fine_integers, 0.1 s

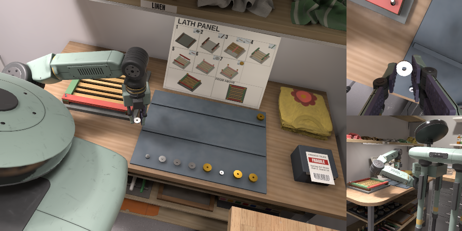R 521 -73 909, -1 -1 -100, 48 -88 0, 22. Base. Camera -45 -306 1682, 62 12 -77, 28 -96 8
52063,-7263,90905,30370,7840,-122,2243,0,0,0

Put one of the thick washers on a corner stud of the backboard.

55749,-4161,90766,30395,7861,28,1354,-1,1,3
